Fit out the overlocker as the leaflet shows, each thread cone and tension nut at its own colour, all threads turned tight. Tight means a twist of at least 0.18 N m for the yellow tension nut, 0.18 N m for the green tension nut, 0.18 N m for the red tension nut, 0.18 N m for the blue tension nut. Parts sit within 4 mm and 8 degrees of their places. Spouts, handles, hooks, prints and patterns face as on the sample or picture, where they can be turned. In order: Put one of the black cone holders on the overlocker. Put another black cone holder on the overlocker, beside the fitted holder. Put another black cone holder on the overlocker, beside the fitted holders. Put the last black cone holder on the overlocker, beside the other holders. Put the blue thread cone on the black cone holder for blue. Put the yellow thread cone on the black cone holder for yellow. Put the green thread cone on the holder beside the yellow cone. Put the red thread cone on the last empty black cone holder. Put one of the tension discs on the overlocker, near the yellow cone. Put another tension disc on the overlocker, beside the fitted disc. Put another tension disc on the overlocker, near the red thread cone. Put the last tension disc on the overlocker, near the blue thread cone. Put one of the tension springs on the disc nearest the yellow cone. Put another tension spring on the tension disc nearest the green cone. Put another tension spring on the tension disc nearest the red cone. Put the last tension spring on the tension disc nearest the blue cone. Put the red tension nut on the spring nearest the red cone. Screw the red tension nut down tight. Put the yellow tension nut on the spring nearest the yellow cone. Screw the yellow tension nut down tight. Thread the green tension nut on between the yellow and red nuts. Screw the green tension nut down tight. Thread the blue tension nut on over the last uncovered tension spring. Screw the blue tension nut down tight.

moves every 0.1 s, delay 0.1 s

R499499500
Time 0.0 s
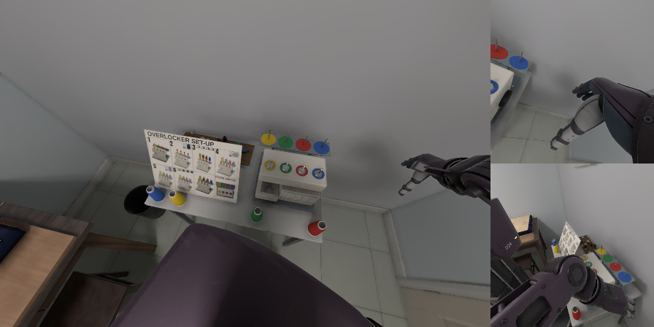C559 R608602298500600500554500584080t513490603i518589604m503590605r489590602l476588586e614551213 E533559

B501501503
B502505510
R498500501 B504511520
B506516531
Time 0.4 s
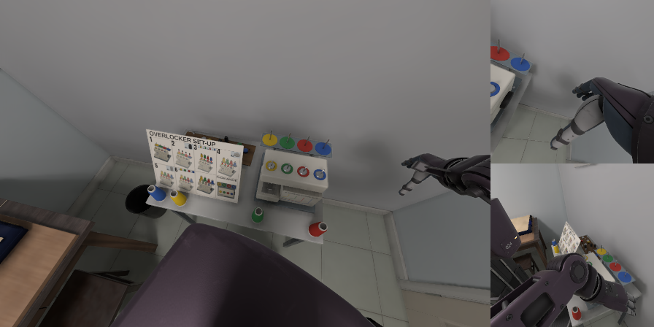C559 R608602299500600500554500584080t513490603i518589604m503590605r489590602l476588586e613551214 E533559

B508521541
B509526551
B511531559
B512534566
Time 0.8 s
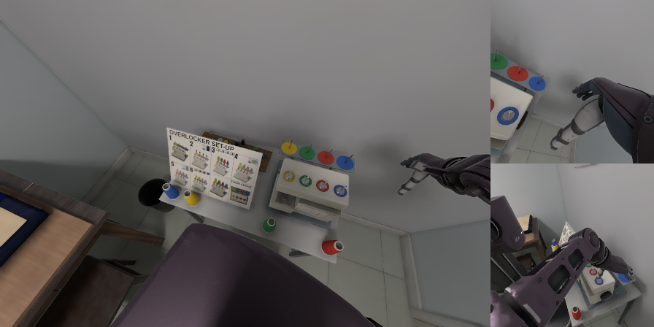C559 R608602298500600500554500584080t513490603i518589604m503590605r489590602l476588586e613551214 E533559

B513538572
B513540576
B514542580
B515544585
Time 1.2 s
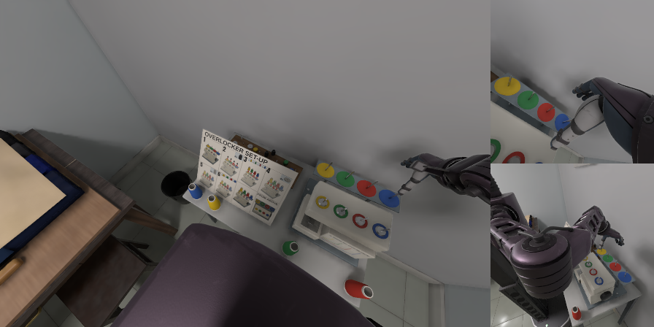C559 R608602298500600500554500584080t513490603i518589604m503590605r489590602l476588586e613551213 E533559

B515545586
B514544584
B514544583
B514542581
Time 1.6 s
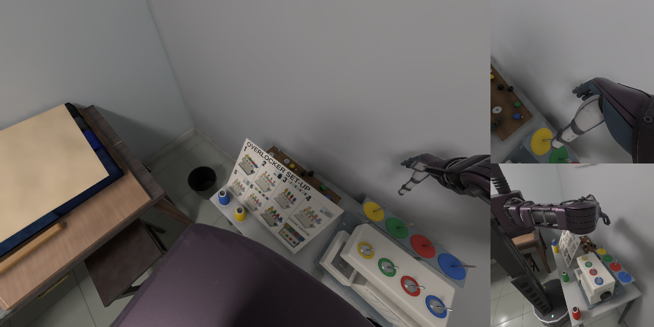C559 R608602298500600500554500584080t513490603i518589604m503590605r489590602l476588586e613551213 E533559

B513539575
B512536570
B511533564
B510529557
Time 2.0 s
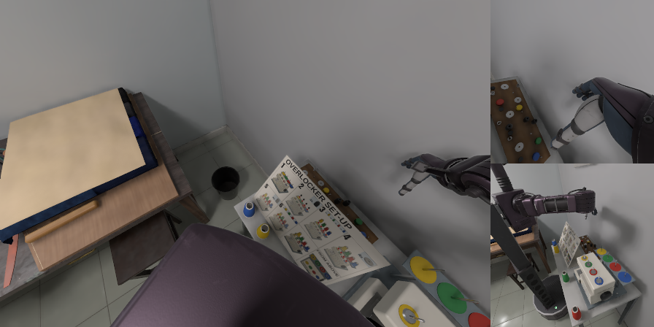C559 R608602298500600500554500584080t513490603i518589604m503590605r489590602l476588586e614551212 E533559

B509525549
B508520538
B506515528
B504509518
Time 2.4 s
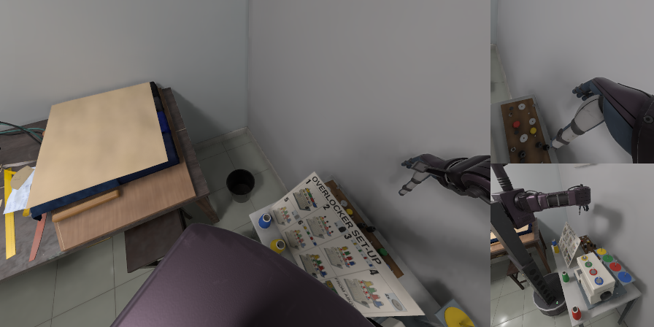C559 R608602298500600500554500584080t513490603i518589604m503590605r489590602l476588586e614551212 E533559

hold
hold
hold
R499502500 B500500501
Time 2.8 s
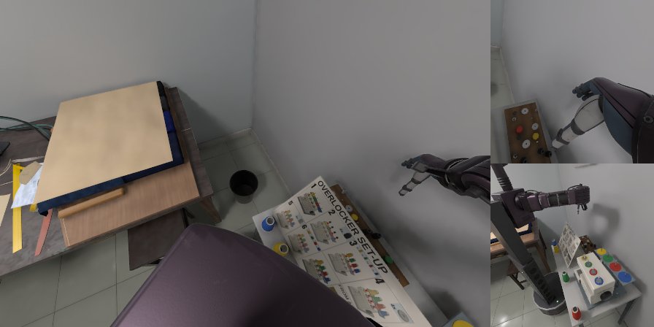C559 R608602298500600500554500584080t513490603i518589604m503590605r489590602l476588586e613551213 E533559

R497508502e500509500
R497517502e500518500
R498523500e500524499
R500522499e500523499
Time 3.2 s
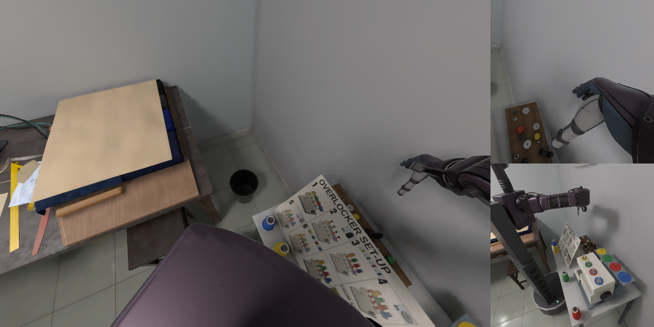C559 R608603298500600500554500584080t513490603i518589604m503590605r489590602l476588586e614551213 E533559

R500517499e500519499
R499508500
hold
hold
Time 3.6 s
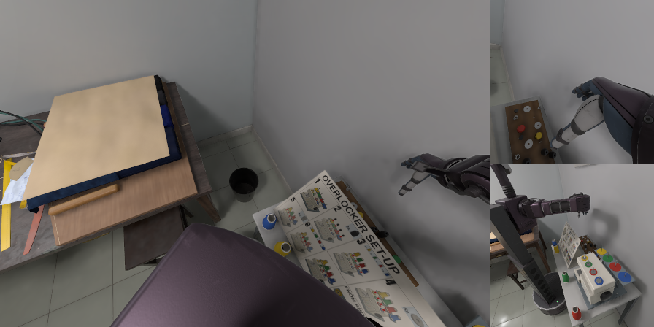C559 R608602298500600500554500584080t513490603i518589604m503590605r489590602l476588586e614551213 E533559

hold
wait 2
Ri499500500m500493500r500498500
Ri497500500m500474495r500479500l501492504
Ri496500500m501455478r501453487l503466504
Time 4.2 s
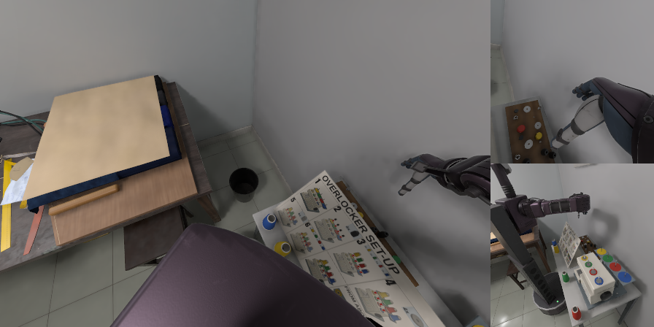C559 R608602298500600500554500584080t513490603i517589604m503586605r489588602l476588586e614551213 E533559

Ri496500500m502456461r502449465l506447486
Rm501473463r502466454l505455465
Rr501489468l503477463
Rr501499485l500497477
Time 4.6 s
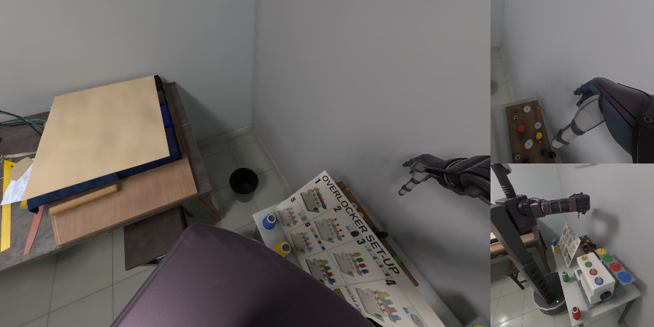C559 R608602298500600500554500584061t513490603i513588604m505538567r491534564l482533566e614551213 E533559

Rl500500491
Rm500500499r500499497
R497500501500500501500l501500497
R493499502501501505500
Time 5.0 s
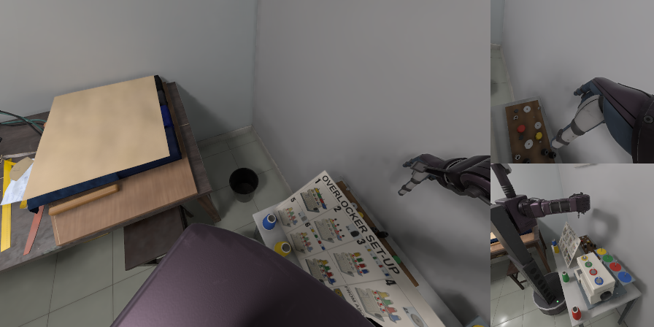C559 R608602298499600500554500584060t513489603i513588604m505537563r492534556l482532551e614551213 E533559

R486498504503503510500
R480497505505505515500
R473495506506507521500
R468491508507509527500
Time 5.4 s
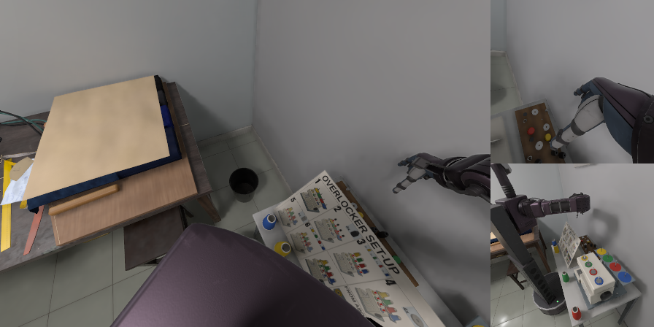C559 R603602300486599505557504582060t513489603i513588604m505537563r492533555l482533550e614552213 E533559

R462487510508511532500
R459480512508513537500
R456473513507516543500
R457466514506519549500
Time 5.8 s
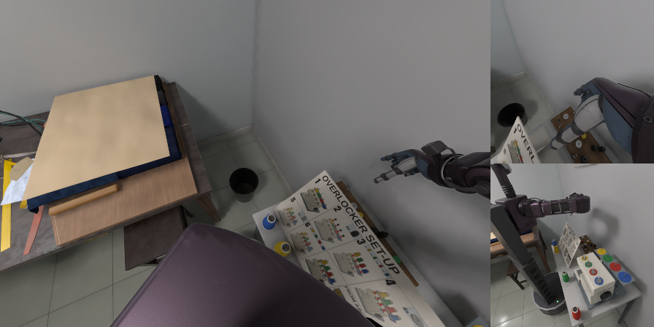C559 R587596304447583519563523574060t513489603i513588604m505537563r492533555l482533550e614553213 E533559

R459458515504522554500
R464450516502524559500
R471443517500526562500
R481439518498527566500
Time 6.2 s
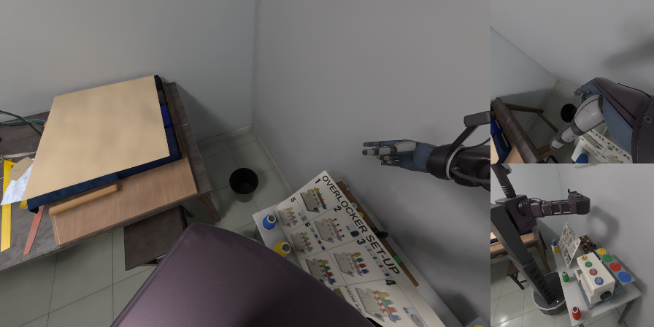C559 R572578311415530543551563558060t513489603i513588604m505537563r492533555l482533550e614555213 E533559

R492437518495528570500
R505440518492528573500
R518445517490528575500
R528453515488528578500
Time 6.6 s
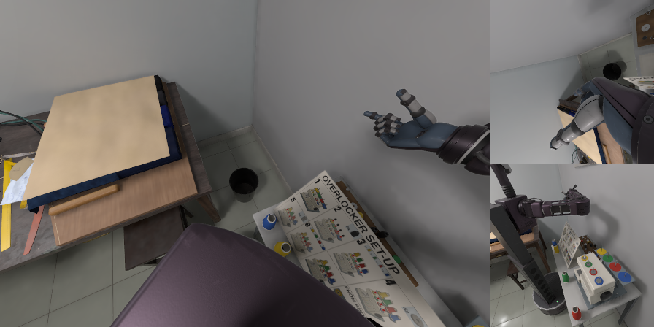C559 R571552319442464573495591542060t513489603i513588604m505537563r492533555l482533550e614554212 E533559

R536464512487528578500e496438494
R540476508487528579500e497457494
R549488505484531582500e497474493
R557503502481535591500e498490495
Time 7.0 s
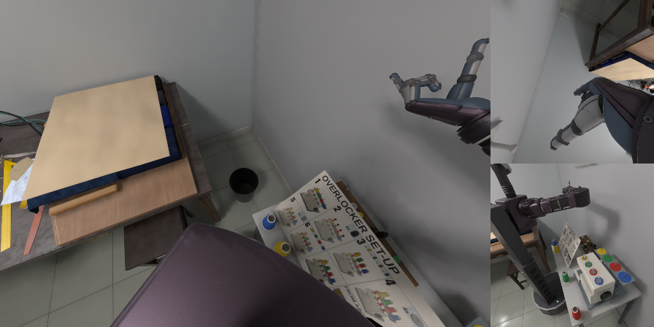C559 R583539323505450587436565541060t513489603i513588604m505537563r492533555l482533550e613541211 E533559

R557516496479537596500
R541528489482534584500
R524530484486530570500e498492497
R515533481487530564500e498492498
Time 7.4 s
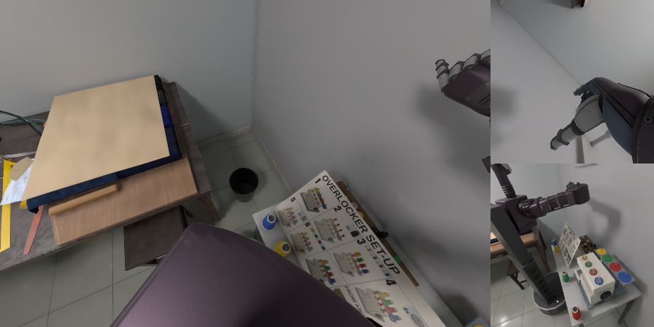C559 R604547321566518573427491568060t513489603i513588604m505537563r492533555l482533550e612538210 E533559

R508534477487531559500e498492497
R501533475487530553500e499495497
R495531473487529548500e499495496
R491528472487528542500e499495496
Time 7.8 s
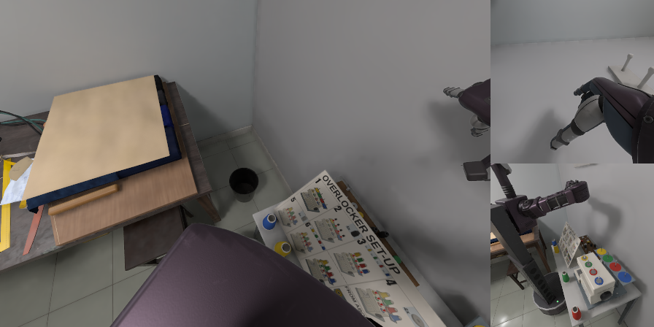C559 R607562311552575540478467592060t513489603i513588604m505537563r492533555l482533550e612535209 E533559

R488524473487525536500e499496496
R487519475487523531500e499496498
R486515478488520525500e499495499
R487512481490517520500
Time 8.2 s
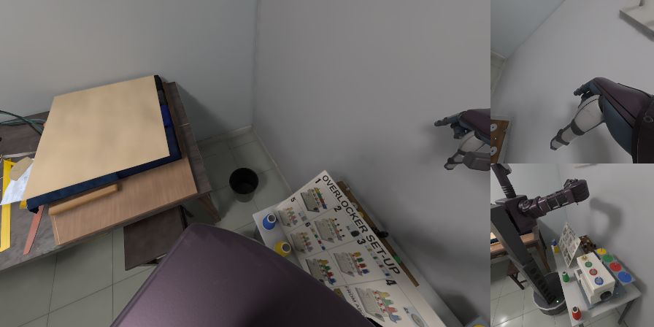C559 R602571300520597513522482596060t513489603i513588604m505537563r492533555l482533550e611533208 E533559

R489509484492513516500
R491506488493510512500
R494503492495506507500
hold
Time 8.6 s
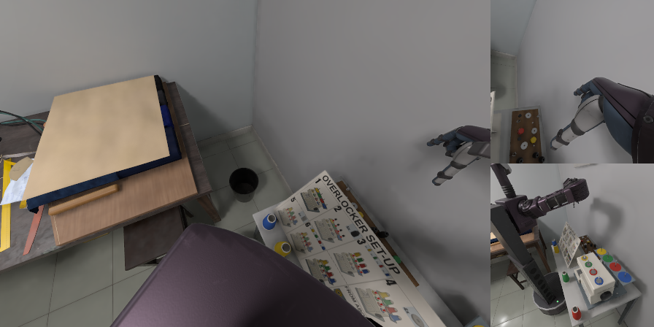C559 R598575294501600501540498592060t513489603i513588604m505537563r492533555l482533550e611533208 E533559

R498500499
R498500500500500500500
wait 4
R498499501
hold
hold
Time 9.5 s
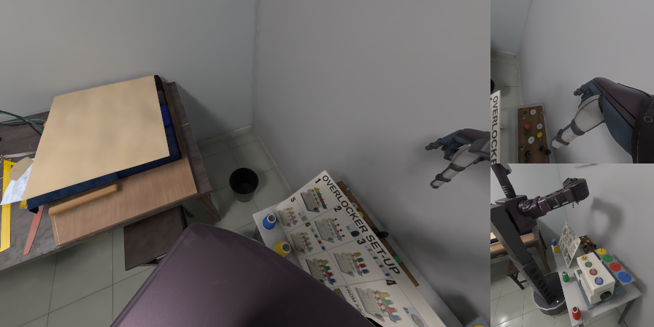C559 R598575293500600500541500591060t513489603i513588604m505537563r492533555l482533550e611533208 E533559

hold
R504505492499501500500t500508501i500492501
R510512483498502501500t500512501i500488501
R518520472496503502500t500514501i500488501
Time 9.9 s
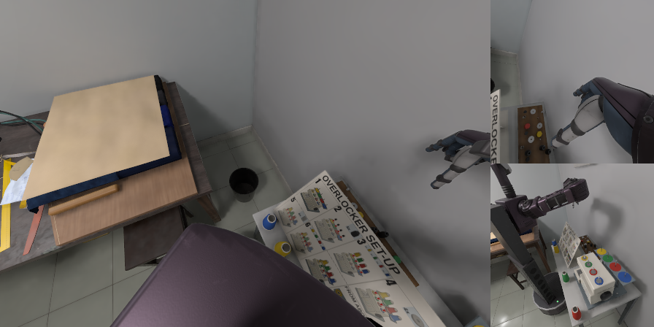C559 R600578289499600498543502590046t513498604i513578607m505537563r492533555l482533550e611535205 E533559

R523526464495504502500t500512500i500493499
R526529459493505503500t500505500i500494499
R526530458492505504500t500505500i500498499
R526530458492505504500t500502500i500501500
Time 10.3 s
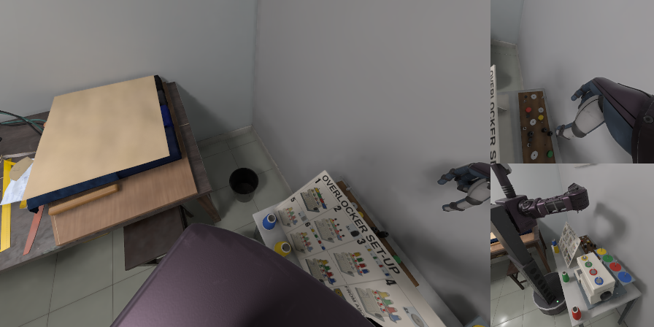C559 R609587276495599491547510588035t513506604i513571605m505537563r492533555l482533550e610543192 E533559

R526530459492505504500t500511500i500492500m500500499r500500499
R526530458492505504500t500502500i500498500m500499500r500501500
R527531458492505504500t500509499i500488499m500500499r500500499l500500499
R526531458493505504500t500497500i500502500m500500501r500500501l500500501
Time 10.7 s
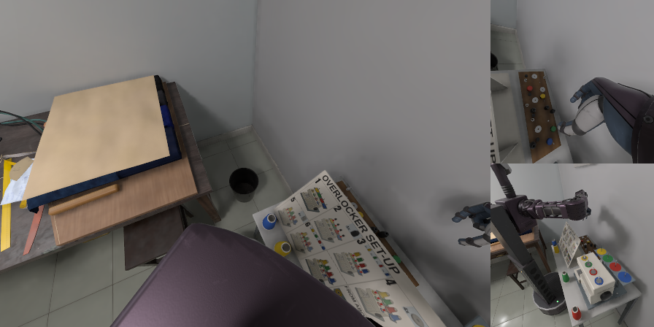C559 R619599259488598482552522583027t513512604i513567605m505536562r492534555l482533550e606550181 E533559

R524530461494505504500i500503500
R520525467495504503500l500500501
R515519476496503501500
R508511487498502500500
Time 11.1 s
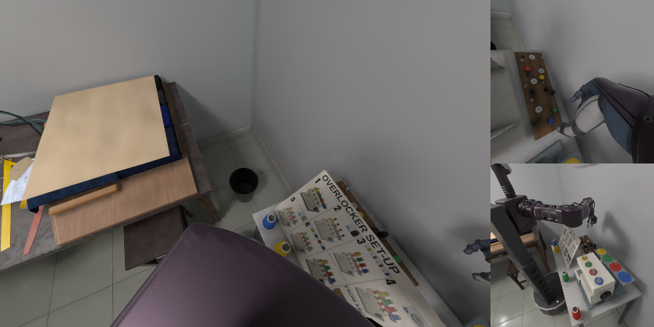C559 R627609246483596476555529578030t513510605i513569605m505537563r492534556l482533551e602554175 E533559

Rt500499500
R500500500
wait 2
E493499
E474496
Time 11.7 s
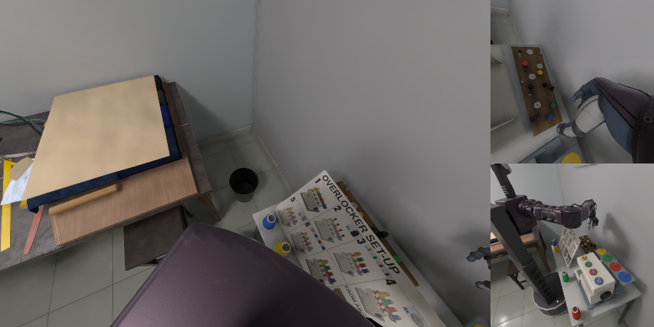C559 R628610245483596476556530578031t513509605i513569605m505537563r492534556l482533551e602554174 E533559

E444491
E411485
E380480
E357476
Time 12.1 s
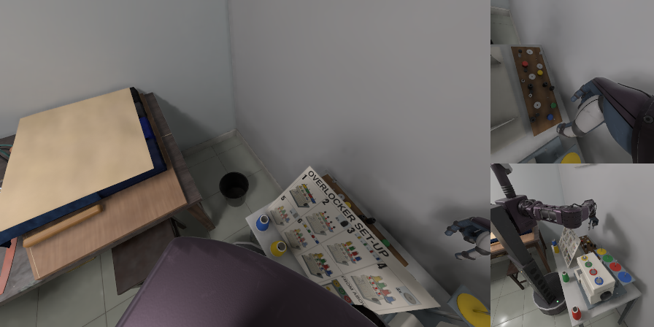C557 R621611274489596473536530589031t513509605i513569605m505537563r492534556l482533551e613555199 E519557

E343473
E340473
E347474
E365477
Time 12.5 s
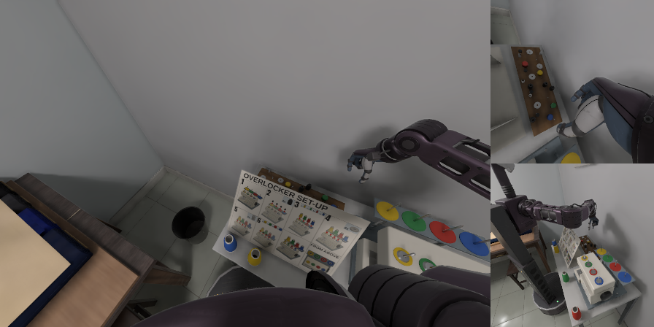C551 R572613337508596471476530593031t513509605i513569605m505537563r492534556l482533551e610557271 E482551

E393482
E428488
hold
hold
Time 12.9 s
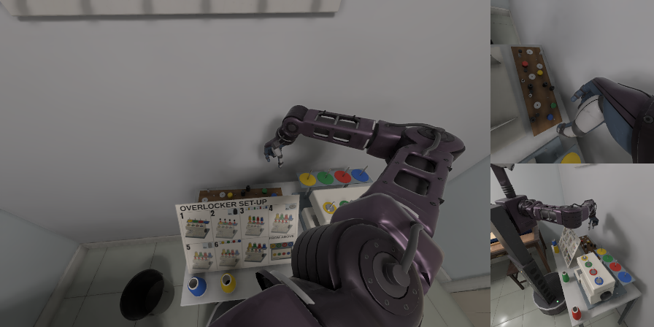C547 R520614356519596477439530573031t513509605i513569605m505537563r492534556l482533551e582558313 E457546

hold
hold
hold
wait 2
R493491498499500502500
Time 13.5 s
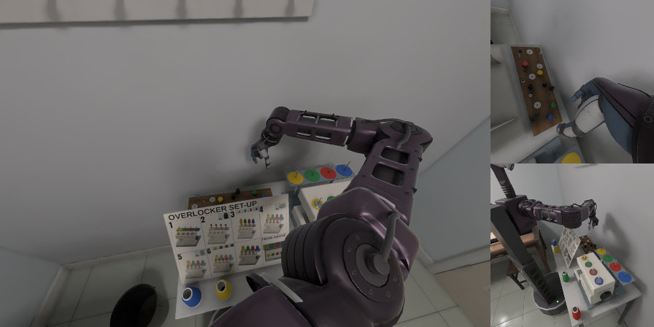C546 R515614357520596478436530571031t513509605i513569605m505537563r492534556l482533551e579558316 E455546

R486484497498499504500
R473487496497499508500
R464501494496499510500
R460521493496499511500
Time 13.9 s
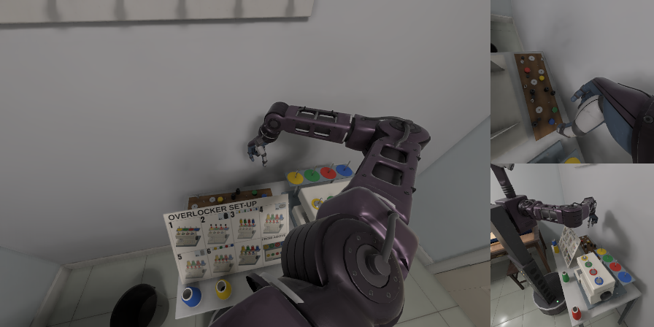C546 R508610356513596476434527570031t513509605i513569605m505537563r492534556l482533551e576557319 E455546

R463539493497499510500
R470551493499499508500
R476557493499499506500
R482560494500499504500
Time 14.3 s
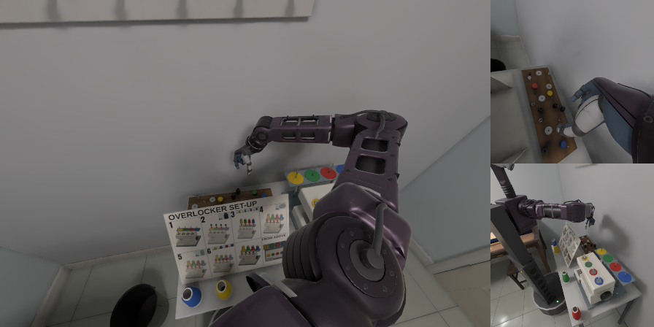C546 R495625354503596472430522568031t513509605i513570605m505537563r492534556l482533551e568557325 E455546

R485563495500499504500
R489563495500499503500
R490563495500499503500
R492562495500499502500
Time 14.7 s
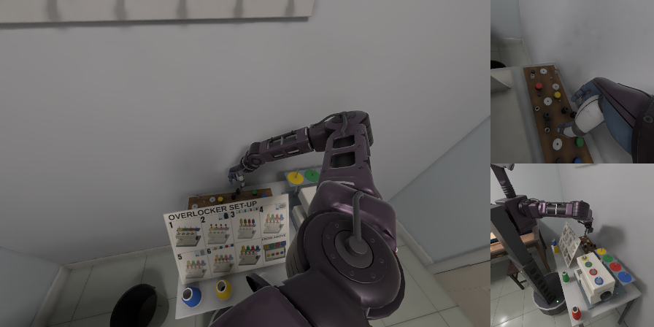C546 R490648352499596471428519567031t513509605i513570605m505537563r492534556l482533551e556563331 E455546

R492560496500499502500
R494552496500499502500
R496539497
R499521498
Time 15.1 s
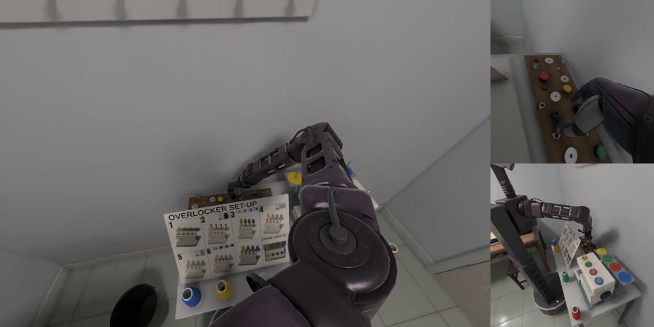C546 R487670350497595470427518565031t513509605i513570605m505537563r492534556l482533551e545574333 E455546

R500508499
hold
hold
hold
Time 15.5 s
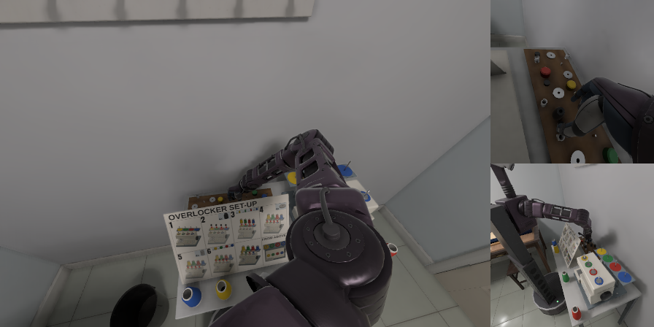C546 R487673351497596471426517566031t513509605i513570605m505537563r492534556l482533551e544576333 E455546

hold
R498507498t500505500i500495500
R497515496
R496520495t500505500i500495500
R497520495t500504500i500495500
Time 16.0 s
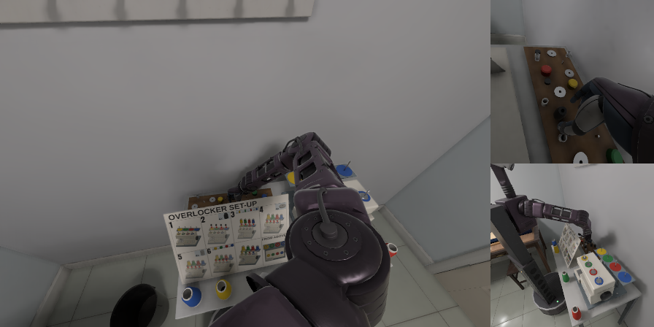C546 R486678350497596471427518566025t513513605i513565605m505537563r492534556l482533551e542579332 E455546

R497517496t500504500i500495500
R498514497500500500500t500504500i500495500
R498508498t500504500i500495500
Rt500505500i500495500
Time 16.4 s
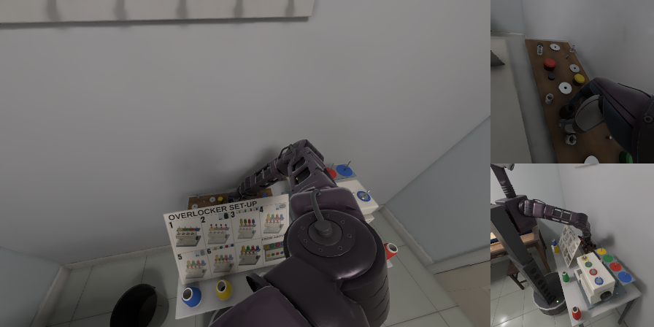C546 R485684349496596471426517565018t513518605i513560605m505537563r492534556l482533551e539583331 E455546

Rt500505500i500495500
Rt500505500i500495500
R500499498t500505500i500495500
Rt500502500
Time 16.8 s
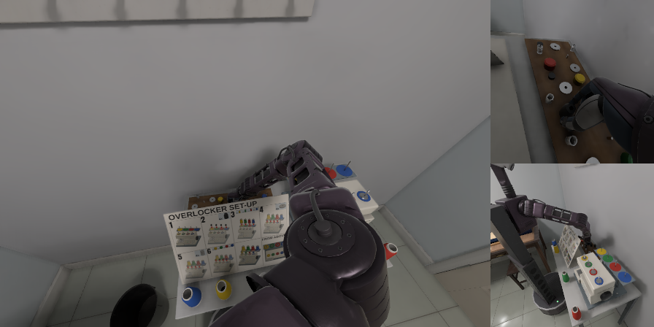C546 R485684349497596471426517565011t513522605i513555606m505537563r492534556l482533551e539584331 E455546

Rt500504499i500495499m500500499r500500499l500500499
Rt500509497i501491497m500500497r500500498l500500498
Rt501513496i502488496r500500497l501500498
R500493499m500500497l501500498
